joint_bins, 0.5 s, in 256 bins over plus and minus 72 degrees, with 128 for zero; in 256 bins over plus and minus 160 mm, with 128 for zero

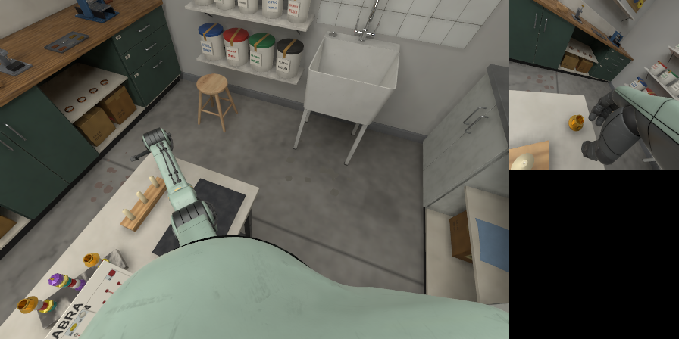R joints -12 36 58 -3 -58 5, 801 158 79, 0 0 -100, 99 13 0, 42, tips 19 25 148, 31 87 150, 8 87 150, -14 48 80. Torso joints 766. Base. Camera 97 -23 878, 53 -18 -83, -32 -95 0

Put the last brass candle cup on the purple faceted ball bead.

126 135 114 126 135 131 94 128 128 128 128 128 128 128 128 128 128 128 128 128 128 128 128
